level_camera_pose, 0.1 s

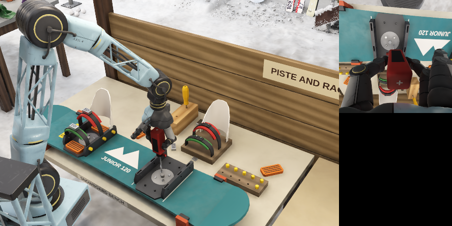R -104 1020 1239, -6 100 2, -79 -6 61, 34, tips 0 -28 174, 30 106 172, 0 30 178, -30 95 176. Base. Camera 1239, -4 58 81, 100 6 0
R474755560494600502421494561034t500500500i500500500m500500500r500500500 B500500500

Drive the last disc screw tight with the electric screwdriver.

R474756560494600502421494561020t500535484i500502499m500445468
